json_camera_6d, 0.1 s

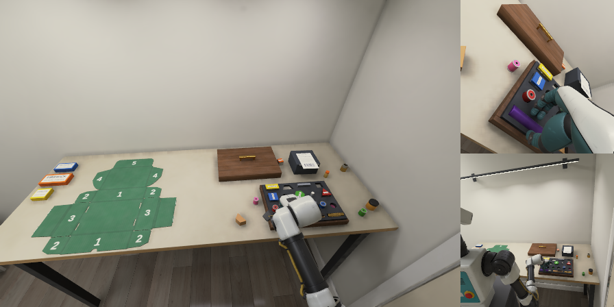R 221 245 734, 17 75 63, -7 -63 77, 25, tips 15 27 125, 24 67 125, 6 67 126, -10 41 61, -21 40 55. Base. Camera 706, 0 -77 -63
{"arm": {"position": [0.221, 0.245, 0.734], "rotation": [-0.982, 0.179, 0.056, -0.071, -0.633, 0.771], "gripper": 0.025, "thumb": [0.015, 0.027, 0.125], "index": [0.024, 0.067, 0.125], "middle": [0.006, 0.067, 0.126], "ring": [-0.010, 0.041, 0.061], "little": [-0.021, 0.040, 0.055]}, "base": [0.000, 0.000, 0.000]}

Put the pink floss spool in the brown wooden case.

{"arm": {"position": [0.221, 0.245, 0.734], "rotation": [-0.982, 0.179, 0.056, -0.071, -0.633, 0.771], "gripper": 0.026, "thumb": [0.014, 0.027, 0.125], "index": [0.024, 0.067, 0.125], "middle": [0.006, 0.067, 0.126], "ring": [-0.010, 0.040, 0.066], "little": [-0.021, 0.039, 0.059]}, "base": [0.000, 0.000, 0.000]}
